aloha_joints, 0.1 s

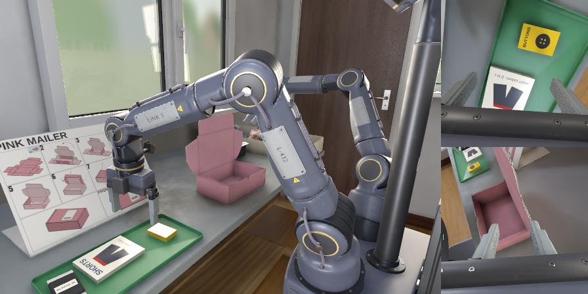R joints 15 30 14 64 24 83 -78, 559 -176 234, 11 77 -63, 96 -24 -14, 46. L joints 15 18 -12 84 -11 67 -93, 454 430 94, 7 -5 -100, -94 -34 -5, 110. Torso joints 362. Base. Camera -133 734 447, 66 -70 -28, -73 -69 1
[0.254, 0.320, -0.203, 1.471, -0.188, 1.168, -1.622, 1.00, 0.256, 0.517, 0.246, 1.115, 0.415, 1.441, -1.363, 0.42, 0.362, 0.000, 0.000, 0.000]

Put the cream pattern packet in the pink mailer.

[0.352, 0.407, -0.206, 1.350, -0.224, 1.215, -1.877, 1.00, 0.297, 0.697, 0.338, 0.854, 0.512, 1.630, -1.520, 0.42, 0.362, 0.000, 0.000, 0.000]
